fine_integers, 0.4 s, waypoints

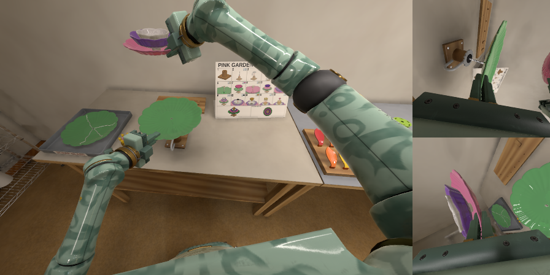R 668 26 389, 67 54 -51, -41 -30 -86, 4. L 506 118 160, 82 -47 -32, 28 -16 95, 3. Base. Camera 134 -12 551, 65 -11 -76, -16 -99 0
66763,2552,38857,-19278,9473,-5147,421,50571,11797,15956,17018,9825,7011,342,0,0,0

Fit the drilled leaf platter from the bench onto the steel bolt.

66633,2507,39158,-19075,9367,-5242,0,50455,11819,15265,16813,9697,7106,37,7,5,3
